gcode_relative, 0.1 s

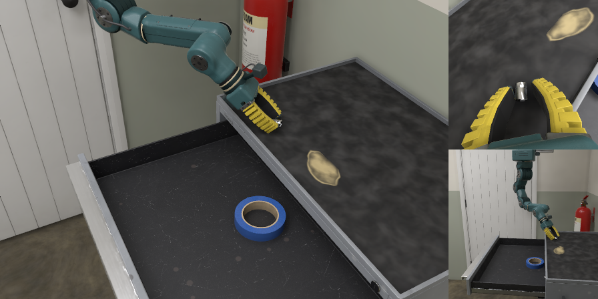R 251 -381 121, 55 -47 -69, -65 -76 0, 30. Base. Camera -286 -1164 812, 35 69 -64, 89 -45 0

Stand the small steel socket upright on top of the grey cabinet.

G91 G1 X1.4 Y0.7 Z0.0 A0.0 B0.0 C-1.0 S7.3
